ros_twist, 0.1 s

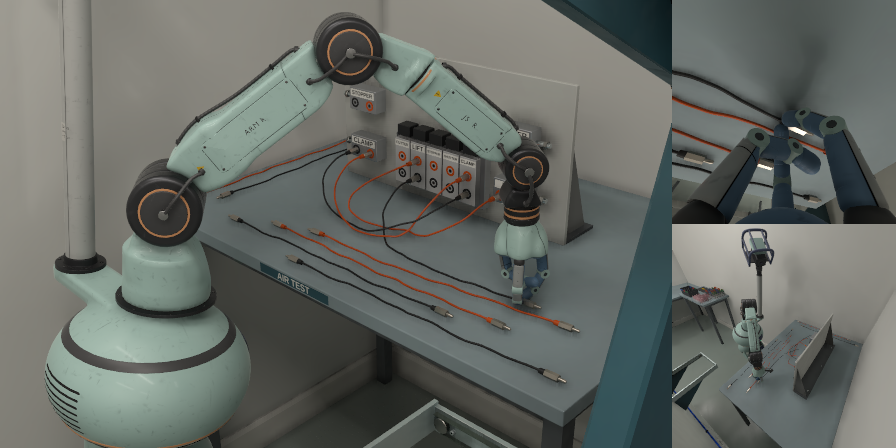R 436 -358 15, 1 -4 -100, 5 -100 4, 15, tips 0 28 102, 9 1 143, -9 2 143. Base. Camera -644 -1115 778, 59 68 -43, 74 -67 -4

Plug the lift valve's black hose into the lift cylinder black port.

twist: {linear: {x: 0.000, y: 0.000, z: 0.000}, angular: {x: 0.00, y: 0.00, z: 0.00}}
gripper: {position: 0.000}
thumb: {thumb_x: 0.000, thumb_y: 0.000, thumb_z: 0.000}
index: {index_x: 0.000, index_y: 0.000, index_z: 0.000}
middle: {middle_x: 0.000, middle_y: 0.000, middle_z: 0.000}
cmd_vel: {linear: {x: 0.000, y: 0.000}, angular: {z: 0.00}}
